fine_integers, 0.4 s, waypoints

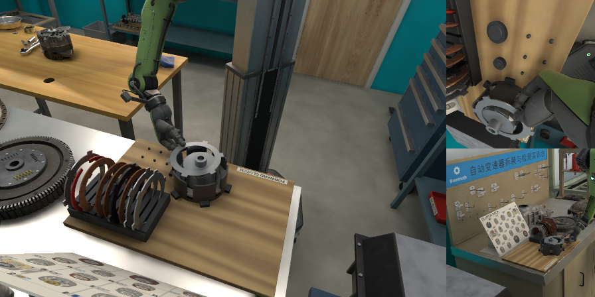R 72 -456 88, 98 18 -1, 0 -6 -100, 0, tips 16 41 124, 24 53 125, 7 52 124, -10 43 56. Base. Camera 606 -745 617, -58 48 -66, 59 81 7
7214,-45610,8837,-13404,10471,-11107,0,1551,4074,12383,2417,5291,12498,653,5204,12420,-986,4296,5592,0,0,0

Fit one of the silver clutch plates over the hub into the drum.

7222,-45616,8822,-13413,10474,-11125,350,1550,3658,12397,2521,5696,12523,664,5618,12450,-984,4300,5584,-1,0,3
